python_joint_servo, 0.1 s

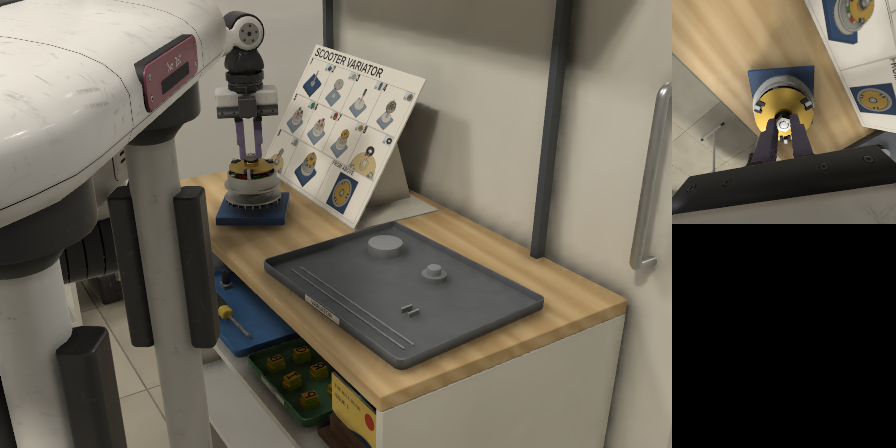R joints -34 103 80 88 76 99 111, 772 -112 127, 0 -1 -100, 21 -98 1, 18. Torso joints 562. Base. Camera -541 -380 558, 91 8 -40, 8 -100 -1
arm.servo_j([-0.593, 1.799, 1.400, 1.537, 1.335, 1.736, 1.941])
arm.gripper.move(0.018)
torso.move(0.562)
base.move(0.000, 0.000, 0.000)

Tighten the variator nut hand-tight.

arm.servo_j([-0.597, 1.788, 1.386, 1.545, 1.349, 1.742, 2.120])
arm.gripper.move(0.009)
